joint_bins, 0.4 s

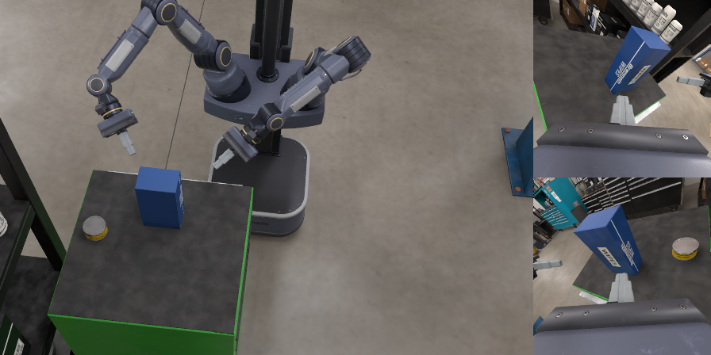R joints 20 19 -19 86 58 63 96, 549 -387 169, 68 53 -50, 42 -85 -33, 0. L joints -10 37 26 97 129 -6 42, 561 -115 163, 55 -67 -49, -56 -74 38, 0. Torso joints 504. Camera 1619 52 1693, -56 -1 -83, -9 99 6

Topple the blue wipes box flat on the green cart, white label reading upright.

123 167 126 81 116 133 160 3 132 171 149 76 143 91 118 0 128
